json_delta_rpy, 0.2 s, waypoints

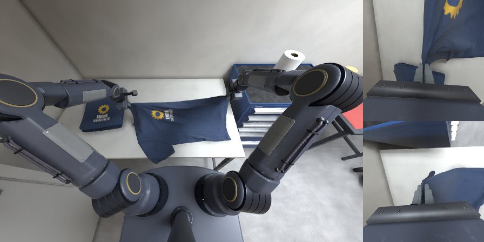R 594 -297 1022, 39 4 -92, -91 -9 -39, 6. L 541 332 1008, 41 4 -91, -91 -9 -41, 4. Base. Head 0 57. Camera 43 0 1588, 54 0 -84, 0 -100 0

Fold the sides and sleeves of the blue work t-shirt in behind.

{"right": {"position": {"x": 30.9, "y": 2.8, "z": -30.3}, "rotation": {"roll": 0.5, "pitch": -2.4, "yaw": 0.5}, "grip": 0.05}, "left": {"position": {"x": 27.1, "y": 3.0, "z": -28.5}, "rotation": {"roll": -0.1, "pitch": -2.4, "yaw": 0.5}, "grip": 0.00}}
